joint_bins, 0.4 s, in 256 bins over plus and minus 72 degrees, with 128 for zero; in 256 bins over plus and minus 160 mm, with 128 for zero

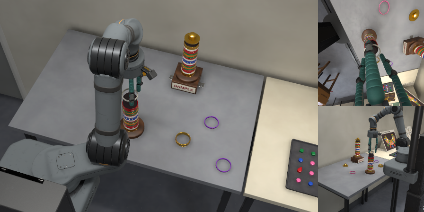R joints 56 -63 11 116 -16 62 -127, 442 -89 227, 0 1 -100, 88 47 0, 62. Torso joints 782. Base. Camera -396 -417 1388, 57 15 -81, 29 -96 3

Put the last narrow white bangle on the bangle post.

129 127 135 134 133 113 133 104 128 128 128 128
